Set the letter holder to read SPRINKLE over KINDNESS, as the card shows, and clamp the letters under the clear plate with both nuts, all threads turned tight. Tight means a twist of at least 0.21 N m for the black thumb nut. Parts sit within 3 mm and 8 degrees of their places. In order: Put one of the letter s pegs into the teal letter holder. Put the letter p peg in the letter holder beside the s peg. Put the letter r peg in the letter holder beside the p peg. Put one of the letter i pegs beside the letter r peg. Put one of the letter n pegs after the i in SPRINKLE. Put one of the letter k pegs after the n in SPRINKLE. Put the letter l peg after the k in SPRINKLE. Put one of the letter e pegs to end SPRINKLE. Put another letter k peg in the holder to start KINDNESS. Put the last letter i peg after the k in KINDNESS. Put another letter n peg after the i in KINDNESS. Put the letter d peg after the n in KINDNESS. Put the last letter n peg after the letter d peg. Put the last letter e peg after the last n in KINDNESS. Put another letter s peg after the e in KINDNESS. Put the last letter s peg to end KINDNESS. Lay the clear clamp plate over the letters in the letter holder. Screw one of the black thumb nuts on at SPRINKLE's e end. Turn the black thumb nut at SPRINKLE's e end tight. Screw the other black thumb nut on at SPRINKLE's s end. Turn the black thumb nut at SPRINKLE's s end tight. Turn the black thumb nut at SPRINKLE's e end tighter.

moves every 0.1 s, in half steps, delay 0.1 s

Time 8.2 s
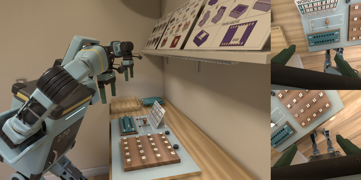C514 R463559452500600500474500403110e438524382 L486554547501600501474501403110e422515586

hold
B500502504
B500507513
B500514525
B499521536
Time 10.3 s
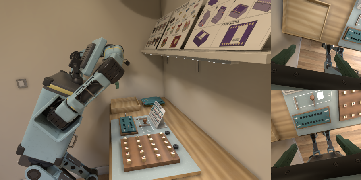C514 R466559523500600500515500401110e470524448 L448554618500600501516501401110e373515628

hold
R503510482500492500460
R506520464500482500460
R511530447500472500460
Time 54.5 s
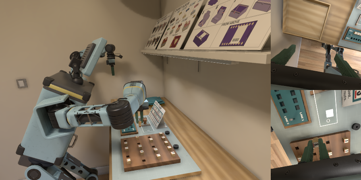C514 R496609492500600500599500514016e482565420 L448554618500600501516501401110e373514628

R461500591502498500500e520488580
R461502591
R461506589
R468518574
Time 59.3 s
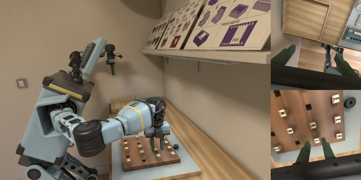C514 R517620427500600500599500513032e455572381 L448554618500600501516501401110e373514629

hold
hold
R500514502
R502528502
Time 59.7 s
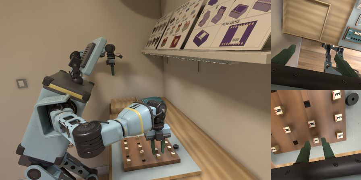C514 R517622426500600500599500513032e455573381 L448554618500600501516501401110e373514629

R500528500
R500518500
R500510500
hold
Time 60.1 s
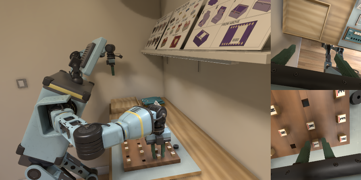C514 R517626426500600500599500513032e455574381 L448554618500600501516501401110e373514629

hold
R500500500500498500468
hold
hold
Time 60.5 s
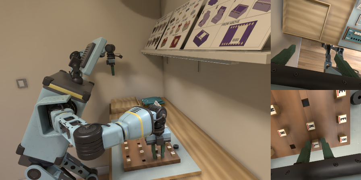C514 R517627426500600500599500514017e455574381 L448554618500600501516501401110e373514629

hold
R500498500
R500488500
R500476500
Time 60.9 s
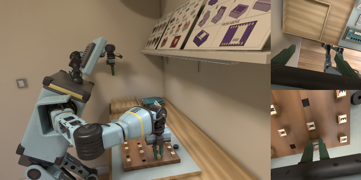C514 R517626426500600500599500514016e455574381 L448554618500600501516501401110e373514629

R500460500
R499446504
R493440521
R482444546
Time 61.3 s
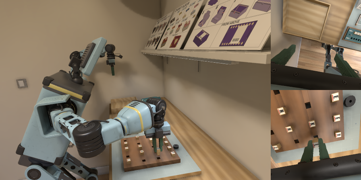C514 R516615428500600500599500514016e456571382 L448554618500600501516501401110e373514629

R474462573e523480520
R467480592e532480529
R464490599
R461496601
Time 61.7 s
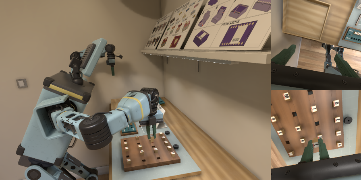C514 R511609444500600499599500514016e460568386 L448554618500600501516501401110e373515628

R461502601
R461502601
R463500601502498500500e541488557
R463500603
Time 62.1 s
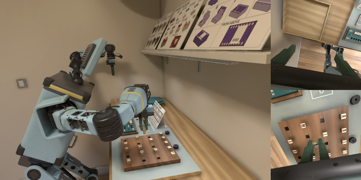C514 R501609469500600500599500514016e472566400 L448554618500600501516501401110e373515628

R461500601
R461502601
R463498601e535488583
R461500601e530484588
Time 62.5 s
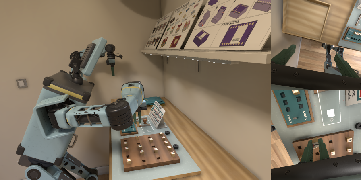C514 R493609492500600500599500515016e481564417 L448554618500600501516501401110e373514628

R461500601500498500500
R464504598
R471518580
R478534559502500500500
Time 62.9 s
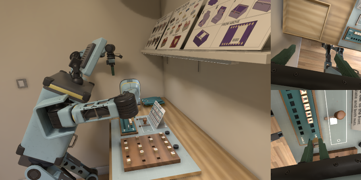C514 R486611513500600499599500516016e485563437 L448554618500600501516501401110e373514628

R489548531
R496550510e503522509
R498532500e501510496
R500510500
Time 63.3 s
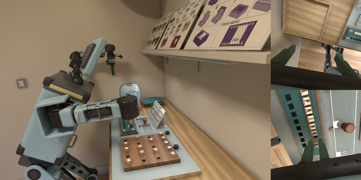C514 R484620517500600500599500515016e486568441 L448554618500600501516501401110e373514628

R500502500
hold
hold
R500502500500504500500
R500506500500506500500
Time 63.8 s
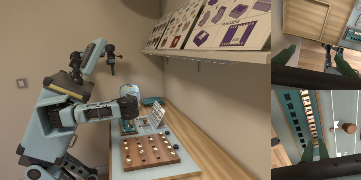C514 R484620517500600500599500515016e486568441 L448554618500600501516501401110e373514628

R500510500500504500500
R500512500
R500514500
R500518500
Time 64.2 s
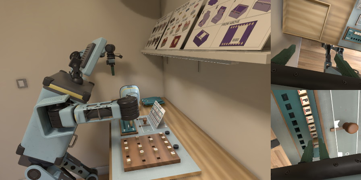C514 R484623517500600500599500512016e486569441 L448554618500600501516501401110e373514628

R500520500
R500518500500500500516
hold
R498502500
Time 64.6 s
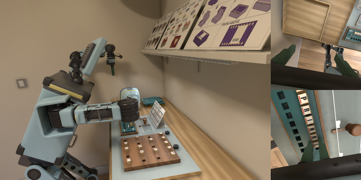C514 R484627517500600500599500512027e486571441 L448554618500600501516501401110e373514628

hold
R500498500
R502488500
R502474500
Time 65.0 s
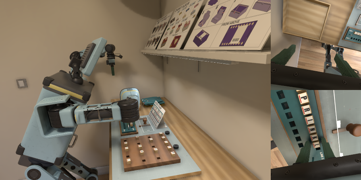C514 R484626517500600500599500512032e486571441 L448554618500600501516501401110e373514628

R500460500
R503452496
R516458478
R531472456
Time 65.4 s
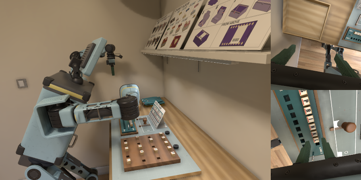C514 R485617516500600500599500513032e486567439 L448554618500600501516501401110e373514628

R549484437e491492442
R559494422e487496431
R562498415e483502428
R564500415e481502432
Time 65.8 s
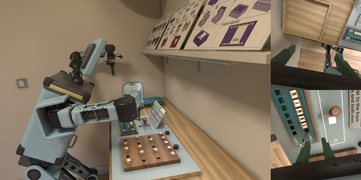C514 R496614501500600500599500512032e483566424 L448554618500600501516501401110e373514628

R564502415
R564500415
R564500415
R562500415
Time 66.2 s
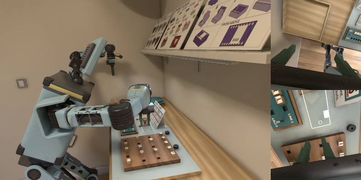C514 R510614482500600500599500513032e479568411 L448554618500600501516501401110e373514628

R562502415
R564506417e483498469
R562514419
R557520424
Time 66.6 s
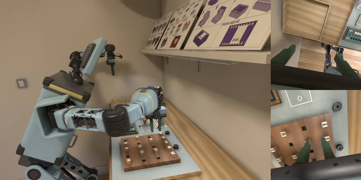C514 R523615464500600501599500513032e475568404 L448554618500600501516501401110e373514628

R539528448
R521528471
R510518489498498498500
hold
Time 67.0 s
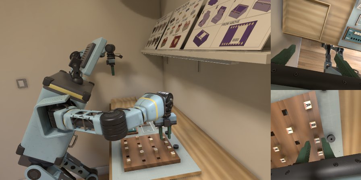C514 R531621453500600500599500513032e474571402 L448554618500600501516501401110e373514628

R498500502500500500500
hold
R500502500
R500514500
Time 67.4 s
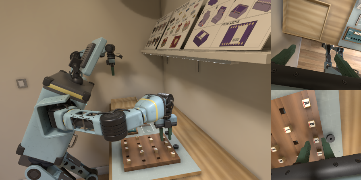C514 R531621453500600500599500513032e474571402 L448554618500600501516501401110e373514628

R500526502
R500528500
R500520500
R500510500
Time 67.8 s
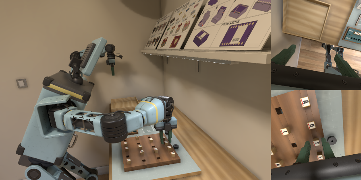C514 R531626453500600500599500513032e474574402 L448554618500600501516501401110e373514628

hold
hold
R500500500500500500468
hold
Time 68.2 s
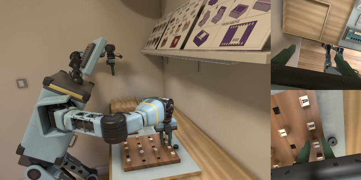C514 R531627453500600500599500513026e474574402 L448554618500600501516501401110e373514628

hold
hold
R500498500
R500488500
R500476500
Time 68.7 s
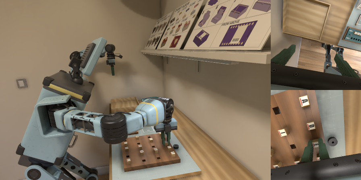C514 R531626453500600500599500513016e474573402 L448554618500600501516501401110e373514628

R500460500
R497446504
R485440520e505468509
R469446540
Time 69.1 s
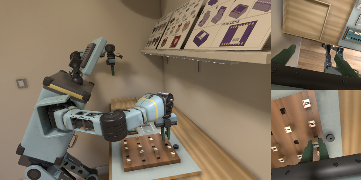C514 R530616454500600500599500513016e474569403 L448554618500600501516501401110e373515628

R452462561
R437478577
R431492586500498502500
R431498586e515490531
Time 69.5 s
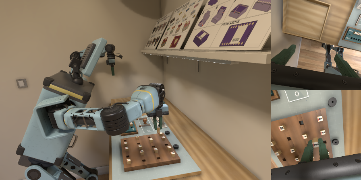C514 R519609469501600500599500513016e476566407 L448554618500600501516501401110e373515628

R431500586e518488539
R431500586502498500500e519494544
R429502586e522496554
R429500586500498500500e521490560
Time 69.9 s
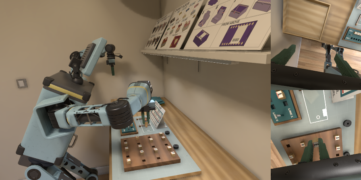C514 R503609488500600500599500515016e481564417 L448554618500600501516501401110e373515628

R431500586
R434506585
R444520570
R457532552
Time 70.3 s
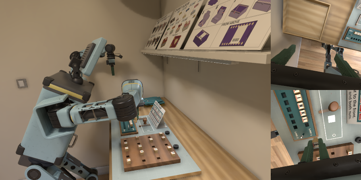C514 R490610505501600500599500515016e484563429 L448554618500600501516501401110e373514628

R477546527
R492550509e503522505
R500534500e501510496
Re500502500
